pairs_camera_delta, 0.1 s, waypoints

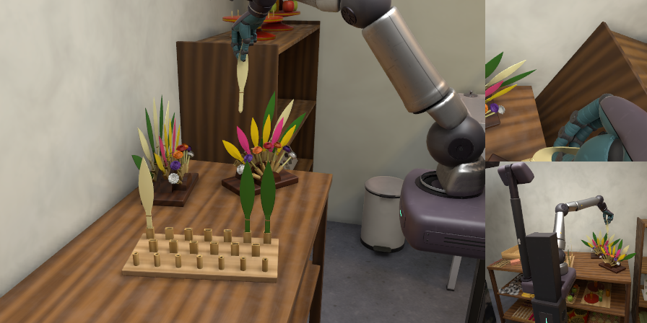R 0 -304 1369, -1 95 32, -51 -28 81, 0, tips 17 41 124, 22 53 123, 5 53 121, -10 40 67, -22 39 60. Base. Camera 619, -1 -94 -35

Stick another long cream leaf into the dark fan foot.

position x=+35 y=+35 z=+81 rotation rx=-0.2 ry=-8.2 rz=-2.4 thumb thumb_x=+0 thumb_y=+18 thumb_z=-7 index index_x=-1 index_y=-9 index_z=-4 middle middle_x=-1 middle_y=-8 middle_z=-4 ring ring_x=+0 ring_y=+0 ring_z=+0 little little_x=+0 little_y=+0 little_z=+0 | base forward=-1 left=+0 turn_left=+0.0
